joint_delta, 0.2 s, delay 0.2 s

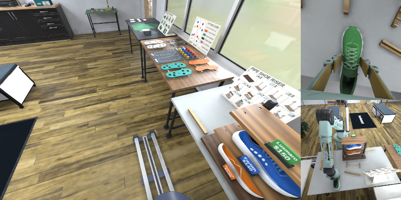R joints 43 45 100 0 34 -11, 613 -550 55, 1 0 -100, 53 85 0, 75. Torso joints 23. Base. Head 37 48. Camera 43 258 731, 53 41 -74, 61 -80 0

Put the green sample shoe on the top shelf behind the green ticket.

R499479498500523493490 B500500500 E500500
